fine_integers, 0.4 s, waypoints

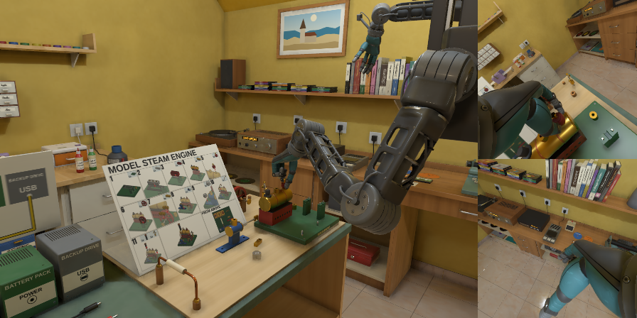R 492 -417 559, 36 33 -87, 4 -94 -34, 96, tips 15 -12 123, 21 106 124, 4 106 125, -13 107 122. L 486 155 144, -1 0 -100, -99 17 1, 4, tips 6 -33 124, 25 -60 125, 7 -44 70, -11 -42 62. Base. Camera -122 1103 503, 64 -73 -24, -75 -66 1
49223,-41690,55935,-27421,361,-5181,9600,1495,-1194,12309,2111,10563,12425,395,10617,12531,-1255,10667,12163,48571,15494,14437,20243,-23983,-80,449,606,-3284,12446,2544,-6021,12510,654,-4443,6997,-1072,-4212,6154,0,0,0

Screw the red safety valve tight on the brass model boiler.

49234,-41670,55935,-27416,368,-5186,9600,1493,-1193,12310,2113,10562,12425,393,10616,12531,-1256,10666,12164,48606,15552,14443,20249,-23991,-87,386,-73,-3284,12450,3143,-6087,12506,651,-4443,7008,-1072,-4210,6118,-8,0,0
